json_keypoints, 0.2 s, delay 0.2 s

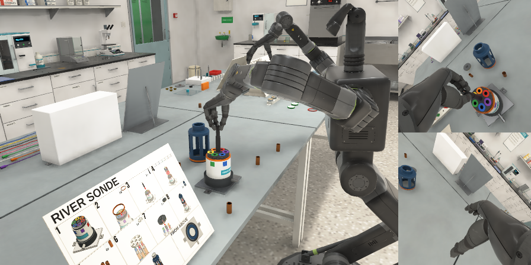R 382 -439 386, 0 0 -100, 100 0 0, 96, tips 15 -12 123, 21 106 124, 4 106 125, -13 107 122, -28 104 102. L 465 133 233, 0 1 -100, -90 43 0, 5, tips 17 -37 125, 23 -57 125, 5 -57 126, -10 -40 59, -21 -40 54. Base. Camera 199 1235 626, 28 -90 -34, -96 -28 -3
{"right": {"points": [381.7, -439.7, 505.8, 323.6, -439.4, 385.9, 439.6, -439.3, 385.7], "thumb": [15.0, -12.0, 123.1], "index": [21.1, 105.7, 124.2], "middle": [4.0, 106.2, 125.3], "ring": [-12.5, 106.7, 121.6], "little": [-28.1, 104.4, 102.2]}, "left": {"points": [464.6, 132.1, 352.7, 453.9, 138.3, 232.7, 476.1, 127.6, 232.7], "thumb": [16.9, -37.1, 124.6], "index": [23.3, -56.8, 125.3], "middle": [5.3, -56.8, 125.9], "ring": [-9.6, -40.1, 59.2], "little": [-21.1, -39.9, 53.6]}, "base": [0.0, 0.0, 0.000]}

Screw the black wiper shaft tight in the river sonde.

{"right": {"points": [381.6, -439.7, 506.2, 323.4, -439.6, 386.3, 439.4, -439.4, 386.2]}, "left": {"points": [467.4, 133.7, 352.9, 462.4, 143.3, 233.0, 471.1, 125.3, 232.8], "thumb": [13.9, -53.2, 118.6], "index": [22.3, -49.1, 122.4], "middle": [5.4, -48.2, 122.1], "ring": [-10.1, -41.4, 56.6], "little": [-21.3, -41.7, 50.5]}, "base": [-0.1, -0.2, 0.000]}
